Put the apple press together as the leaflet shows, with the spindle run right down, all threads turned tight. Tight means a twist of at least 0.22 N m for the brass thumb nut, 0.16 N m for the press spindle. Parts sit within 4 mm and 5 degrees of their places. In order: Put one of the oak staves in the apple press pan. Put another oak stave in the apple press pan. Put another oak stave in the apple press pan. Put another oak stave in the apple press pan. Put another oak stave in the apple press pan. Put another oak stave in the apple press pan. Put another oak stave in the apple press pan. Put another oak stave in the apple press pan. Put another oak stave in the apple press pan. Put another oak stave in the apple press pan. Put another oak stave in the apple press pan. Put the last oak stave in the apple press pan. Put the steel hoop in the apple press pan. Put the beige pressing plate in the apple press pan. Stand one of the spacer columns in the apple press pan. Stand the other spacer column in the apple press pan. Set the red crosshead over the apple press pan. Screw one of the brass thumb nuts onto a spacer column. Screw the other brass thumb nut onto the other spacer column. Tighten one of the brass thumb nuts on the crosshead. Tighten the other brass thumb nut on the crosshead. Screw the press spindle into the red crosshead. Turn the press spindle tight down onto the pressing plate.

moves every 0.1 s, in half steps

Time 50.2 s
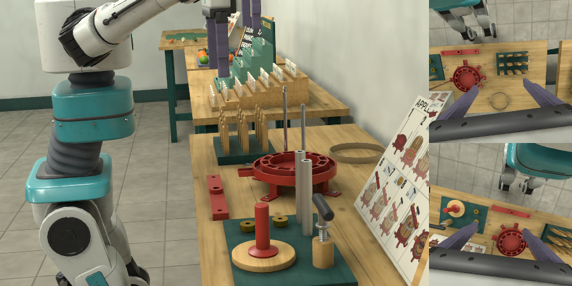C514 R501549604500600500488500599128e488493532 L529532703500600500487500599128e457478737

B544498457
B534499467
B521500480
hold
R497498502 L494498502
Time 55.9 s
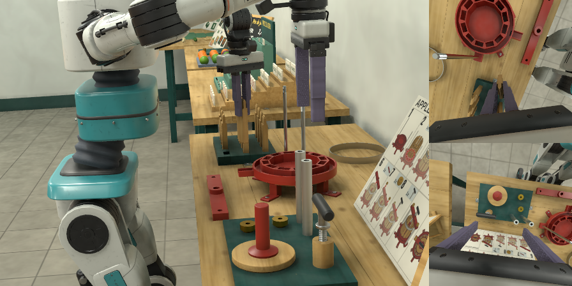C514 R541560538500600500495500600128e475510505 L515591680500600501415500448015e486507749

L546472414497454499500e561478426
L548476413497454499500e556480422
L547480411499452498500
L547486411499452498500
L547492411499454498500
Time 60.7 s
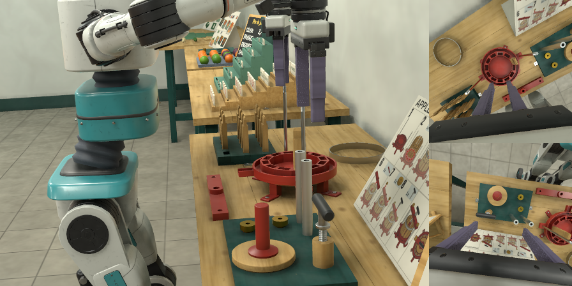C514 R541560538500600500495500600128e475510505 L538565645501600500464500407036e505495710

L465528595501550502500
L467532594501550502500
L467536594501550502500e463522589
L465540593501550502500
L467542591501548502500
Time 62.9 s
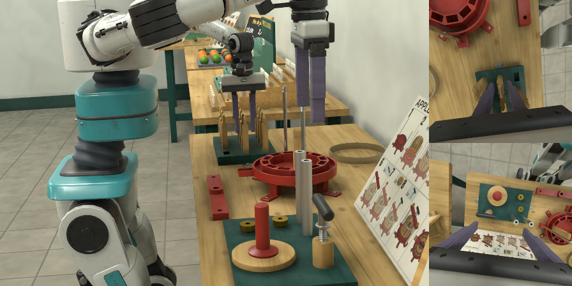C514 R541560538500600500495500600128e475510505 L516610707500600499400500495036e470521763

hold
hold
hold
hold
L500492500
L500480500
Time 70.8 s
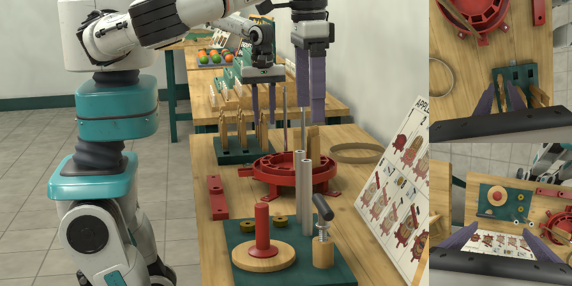C514 R541560537500600500495500600128e475510505 L531607707500600500400500494036e479519757

L500526500
L500510500
hold
hold
L500500500500500500464
hold
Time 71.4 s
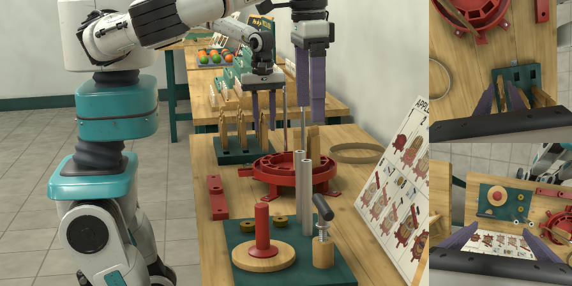C514 R541560538500600500495500600128e475510505 L531610708500600500400500494036e479521757

hold
hold
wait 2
L502498499
L502488499
L501474497
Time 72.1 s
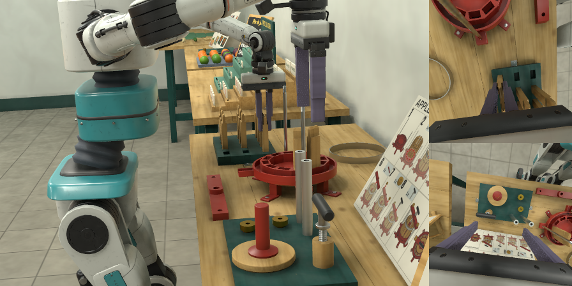C514 R541560538500600500495500600128e475510505 L532609707500600500400500495015e479521757

L496456486500494500500
L492444469500488500500
L489448447500482500500
L486460428501474502500
L485464416501470502500e544474461
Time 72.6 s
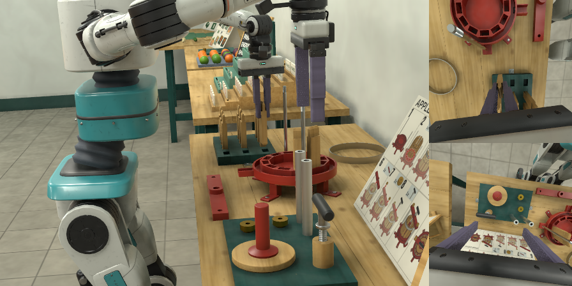C514 R541560538500600500495500600128e475510505 L529597696500600500402500480015e483516754

L482464408498468501500
L485464405497466499500
L486468403500464500500
L495472402500464500500
L503476400498464501500e548478425
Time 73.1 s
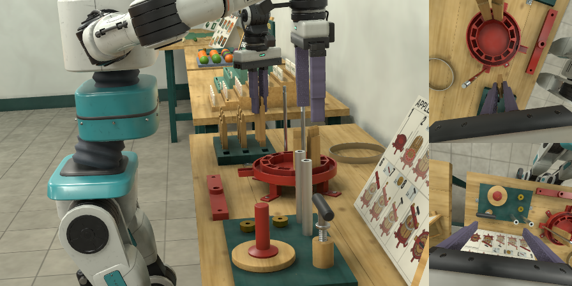C514 R541560538500600500495500600128e475510505 L526588673500600501412500453015e497510738

L509484398497464499500
L515490399499464498500
L522496399499464498500
L527502400497466499500
L530506408497468499500
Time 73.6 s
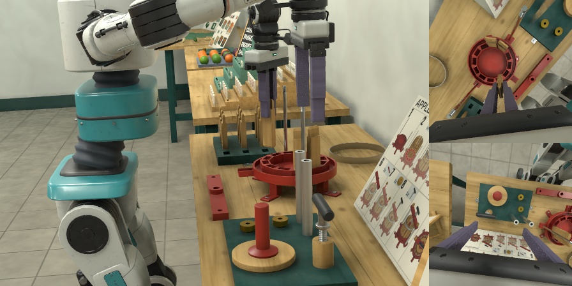C514 R541560537500600500495500600128e475510505 L530585642499600500436500423015e508507712

L530508418499470498500
L526512427499474498500
L523520437499478498500
L515524461499486498500
L507524486
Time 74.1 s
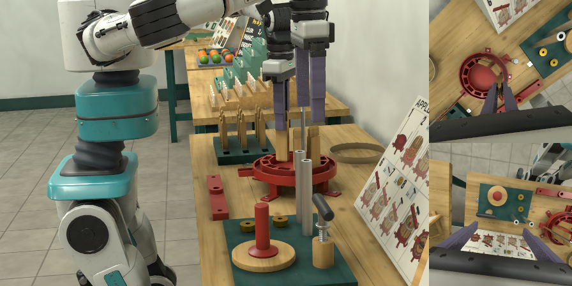C514 R541560537500600500495500600128e475510505 L536589623499600500455500411015e511511693

L503514498
hold
L500500500
hold
hold
L501506502
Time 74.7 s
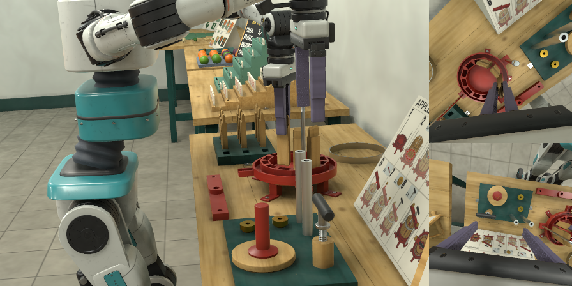C514 R541560538500600500495500600128e475510505 L537591623500600500455500411015e511512693

L498514501502500499500
L498516501
L500516500
L500520500
L500526500
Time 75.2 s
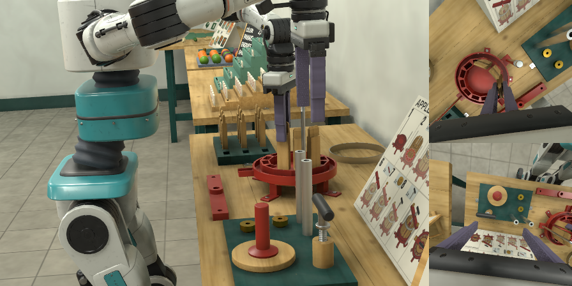C514 R541560538500600500495500600128e475510505 L536597623500600500455501411015e512514692

L500524500
L500518500
L500510500
hold
hold
L500502500500500500521
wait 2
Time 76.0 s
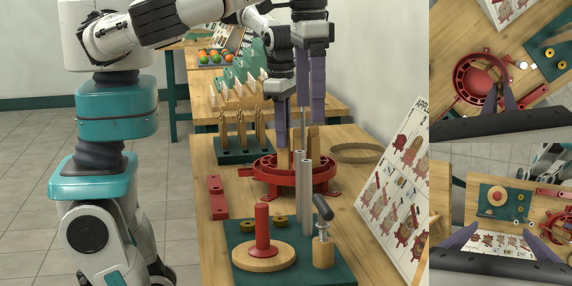C514 R541560538500600500495500600128e475510505 L536600623500600500455500411015e512516692

hold
hold
L500500500
L500492500
L500480500
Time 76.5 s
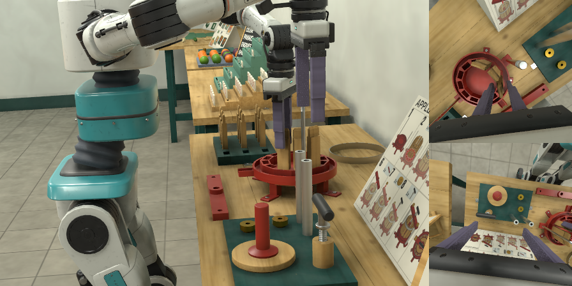C514 R541560538500600500495500600128e475510505 L536599623500600500455500411036e512516692

L498458501
L495432503
L483418511500506500500e492448517
L463418524500512500500
L443434538501518502500
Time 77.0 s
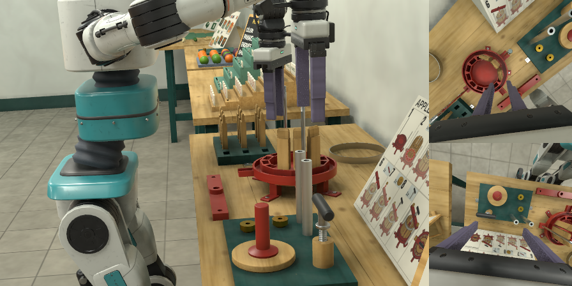C514 R541560537500600500495500600128e475510505 L531580627501600500449501414036e510505697

R500500500 L425464550501522502500
L418492561501526502500
L422508571501530502500
L433516580499530503500
L446518589499530503500
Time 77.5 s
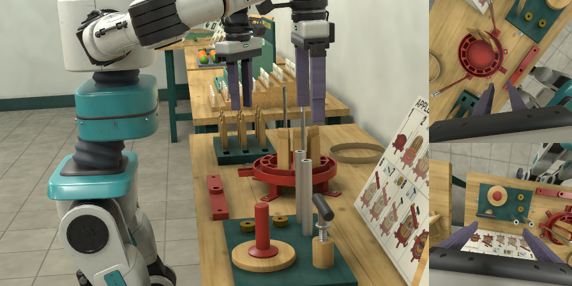C514 R541560537500600500495500600128e475510505 L511579646501600499428500430036e505502718

L456518596502532503500
L465518600502532503500
L475520603501530502500e442518596
L481520606501528502500e430518594
L488516604501528502500
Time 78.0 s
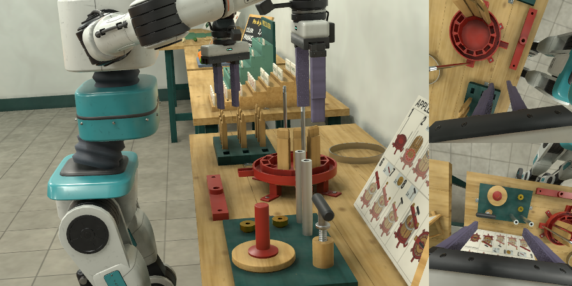C514 R541560538500600500495500600128e475510505 L503584674501600499411500454036e490507745

L490516605503528501500
L491518606503528501500
L493516605501528502500
L495518604503528501500
L494524603503528501500
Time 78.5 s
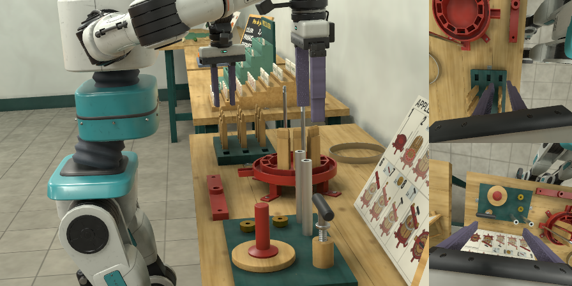C514 R541560538500600500495500600128e475510505 L502588701500600499403500476036e463516765

L495536597503526501500
L497554586502522499500
L498570562500516500500
L498576530500508500500
L499566510
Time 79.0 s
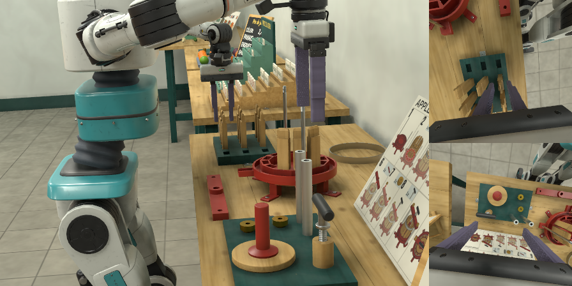C514 R541560537500600500495500600128e475510505 L501606720500600499400500494036e446523770

L501544502
L500524500502500499500
L500510500
hold
hold
L500498500500500500464
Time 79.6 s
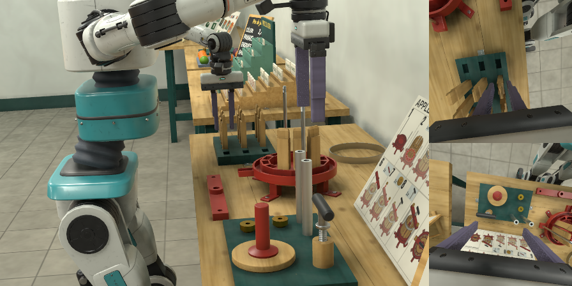C514 R541560537500600500495500600128e475510505 L501610720500600500400500494036e448524770

hold
L500500500
hold
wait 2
L500498500
L500488500
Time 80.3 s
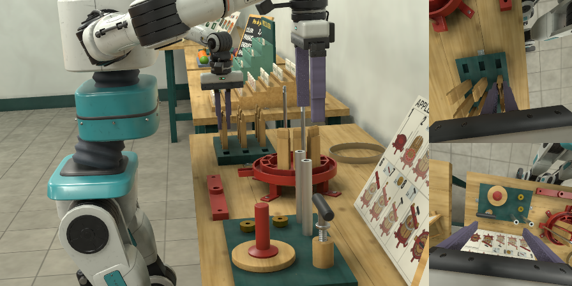C514 R541560537500600500495500600128e475510505 L501610720500600500400500494015e448524770

L501474497
Re500500500 L507458486500502500500e511484498
L514448471500504500500
L522454450500508500500
L526466435500510500500
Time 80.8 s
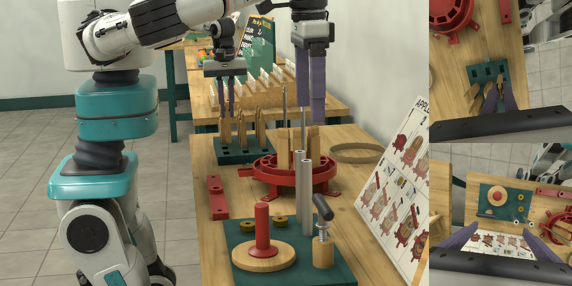C514 R541560537500600500495500600128e475510505 L504599712501600500400501499015e454520769

L533468423500512500500
L539468414498512501500
L540470411498514501500e596472449
L541472410500514500500e591472442
L544474411499514498500e584476435
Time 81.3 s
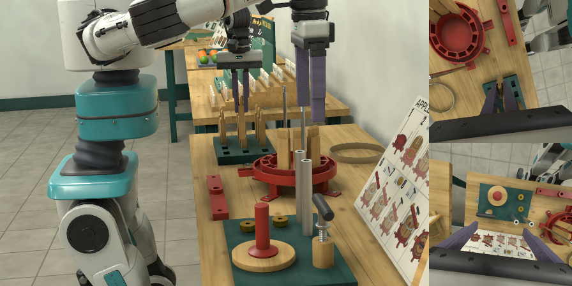C514 R541560537500600500495500600128e475510505 L515590688500600501401500511015e480514756

L547476411499514498500e576478430
L552478412497514499500
L555482413497514499500
L558488418499514498500
L564492419499514498500
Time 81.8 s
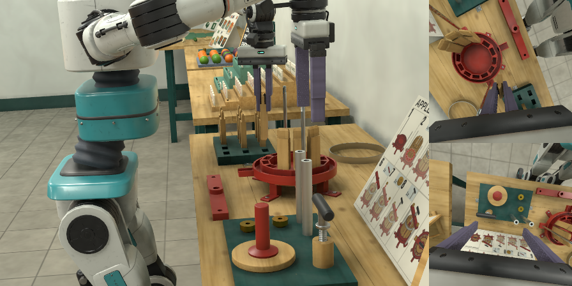C514 R541560537500600500495500600128e475510505 L530585664499600500403499525015e499510734

L568496421499514498500
L571500426499514498500
L573502430499514498500
L574504431498514497500
L572506435499514496500
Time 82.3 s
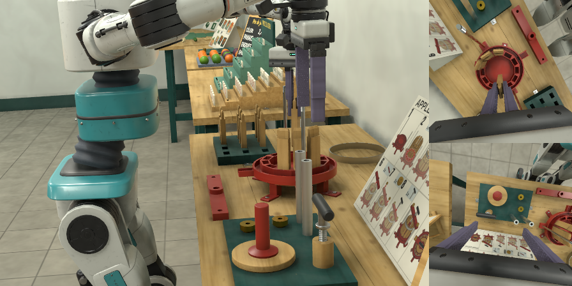C514 R541560537500600500495500600128e475510505 L549586643499600500407499537015e510513709

L567506441501512497500
L559512449501510497500
L553520457499510496500
L536524474
L516524492499502498500
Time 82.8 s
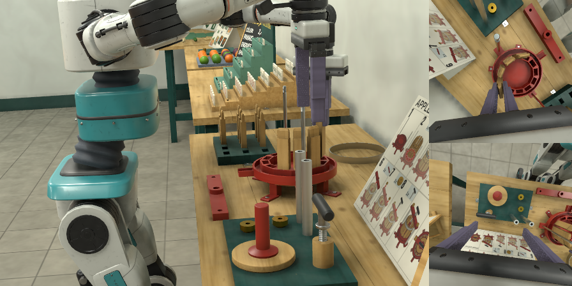C514 R541560537500600500495500600128e475510505 L562590631500600500411500545015e512518687

L507516503
hold
hold
L500500500
hold
L500506500
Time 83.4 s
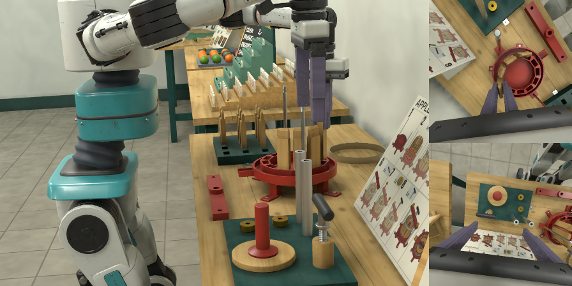C514 R541560537500600500495500600128e475510505 L562592631500600500411500545015e512519687

L500512500
L500516500
L501516502
L501522502
L500526500
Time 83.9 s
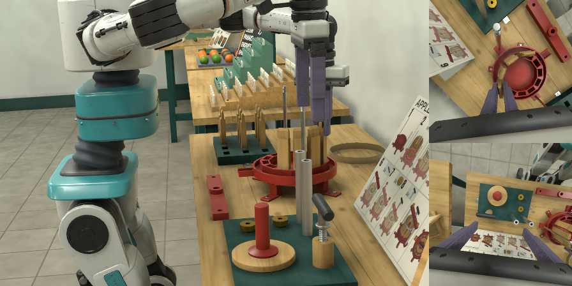C514 R541560537500600500495500600128e475510505 L562596631500600500411500545015e512521687

L500524500
L500518500
L500510500
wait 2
L500502500500500500521
hold
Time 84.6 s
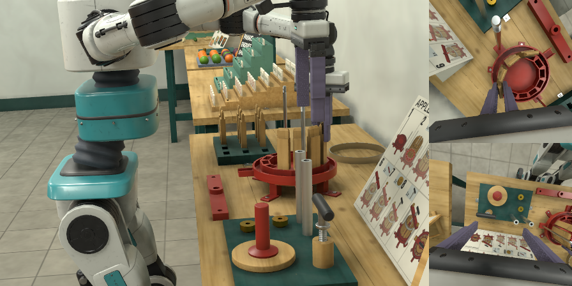C514 R541560537500600500495500600128e475510505 L562600631500600500411500545015e512523686

hold
hold
hold
hold
L500492500
